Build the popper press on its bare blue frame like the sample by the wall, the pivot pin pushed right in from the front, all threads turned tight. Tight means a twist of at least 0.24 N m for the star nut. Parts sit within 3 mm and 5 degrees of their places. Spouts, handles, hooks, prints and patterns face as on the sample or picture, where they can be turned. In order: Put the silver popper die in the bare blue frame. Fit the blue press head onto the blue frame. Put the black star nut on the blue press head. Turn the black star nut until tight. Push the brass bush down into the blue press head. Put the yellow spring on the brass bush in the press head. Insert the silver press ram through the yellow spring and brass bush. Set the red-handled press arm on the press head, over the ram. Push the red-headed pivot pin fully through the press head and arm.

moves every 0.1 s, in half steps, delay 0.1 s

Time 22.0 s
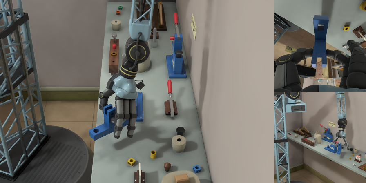C538 R480750533464590476554499416030t500471658i530595676m500523660r470595676e505577583

R514486533503536500500
R512486531502536499500
R512486531500536500500
R514486533500536500500
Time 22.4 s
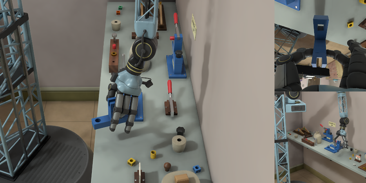C538 R483747540460591487530500404030t500471658i530595676m500523660r470595676e502573579

R514488533502538499500
R512488531502538499500
R511486532500536500500
R512486534500536500500
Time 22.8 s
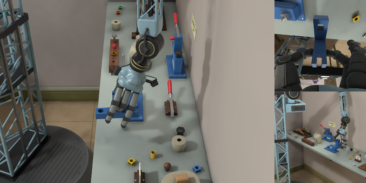C538 R485745547458591499502499400030t500471658i530595676m500523660r470595676e500571576

R512488534500536500500e486492473
R511488530502538499500e486492473
R511488530502538499500e488488482
R511488532500536500500e489490483
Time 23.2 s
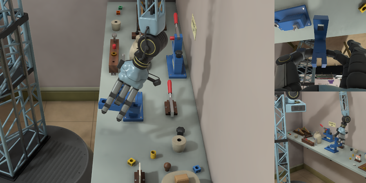C538 R488743555459591510475499403030t500471658i530595676m500523660r470595676e498569573

R512488534500536500500e489490483
R511488532502536499500
R511490532502536499500
R509490534500536500500
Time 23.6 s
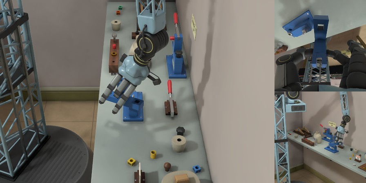C538 R491741562463591520450499413030t500471658i530595676m500523660r470595676e496567570

R512490534500538500500
R512488534502538499500
R511488532502536499500
R510490531500536500500
